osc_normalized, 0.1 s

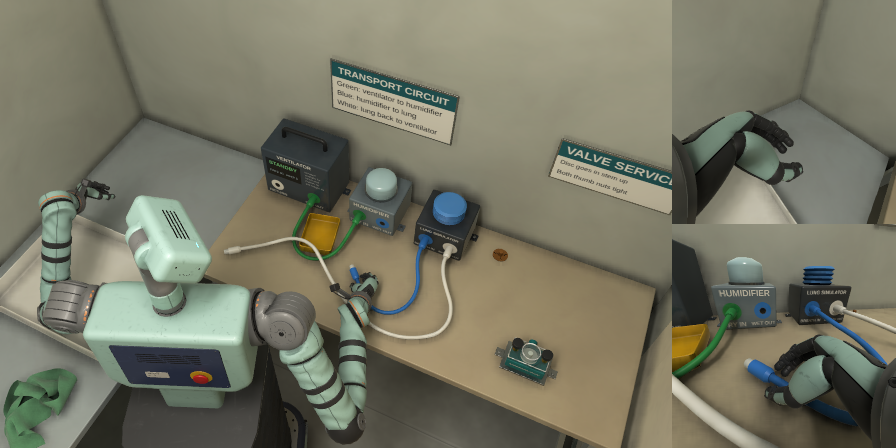R 347 -379 14, 61 37 -70, 58 -81 7, 24, tips 13 21 105, 20 57 105, 6 58 105. L 461 318 250, 44 -61 -66, -70 -70 17, 23, tips 13 -21 104, 20 -57 106, 5 -57 105. Base. Camera -617 -410 1569, 60 6 -80, 6 -100 -3

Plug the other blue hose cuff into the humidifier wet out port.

[0.000, 0.000, 0.000, 0.000, 0.000, 0.000, 0.66, 0.000, 0.006, 0.000, 0.000, -0.007, 0.000, 0.000, -0.006, 0.000, 0.000, 0.000, 0.000, 0.000, 0.000, 0.000, 0.43, 0.000, 0.000, 0.000, 0.000, 0.000, 0.000, 0.000, 0.000, 0.000, 0.000, 0.000, 0.000]
